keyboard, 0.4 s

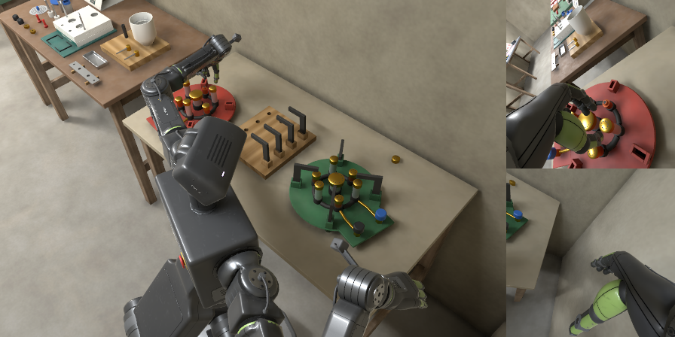R 237 927 403, 0 100 1, 92 -1 40, 96, tips 15 -12 123, 21 106 124, 4 106 125, -13 107 122, -28 104 102. L -230 1088 1417, 2 100 0, 74 -1 -68, 36, tips 15 -21 124, 24 -73 126, 6 -72 125, -10 -40 66, -21 -40 59. Base. Camera 2082, -4 76 65, 100 6 0

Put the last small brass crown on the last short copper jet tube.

L> r1 s1 B 0 0 -0.1
